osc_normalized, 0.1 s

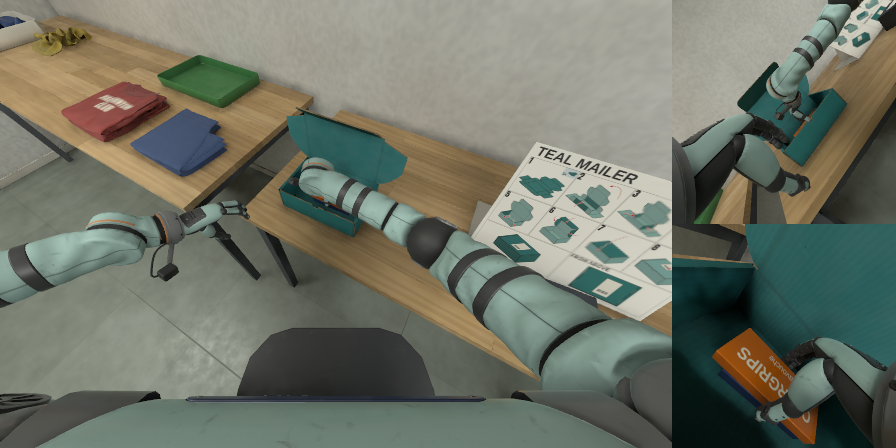R 584 10 35, 0 0 -100, 88 -48 0, 62, tips 13 1 105, 18 76 106, 4 76 105. L 398 237 151, 28 -29 -92, -64 65 -40, 51, tips 13 -7 105, 18 -71 106, 4 -71 105. Base. Head 0 52. Camera 121 2 596, 53 0 -85, 0 -100 0

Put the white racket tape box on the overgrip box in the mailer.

[0.000, 0.000, 0.000, 0.000, 0.000, 0.000, -0.66, 0.000, 0.010, 0.000, 0.000, 0.000, 0.000, 0.000, 0.000, 0.000, 0.000, 0.000, 0.000, 0.000, 0.000, 0.000, -0.28, 0.000, 0.000, 0.000, 0.000, 0.000, 0.000, 0.000, 0.000, 0.000, 0.000, 0.000, 0.000, 0.000, 0.000]
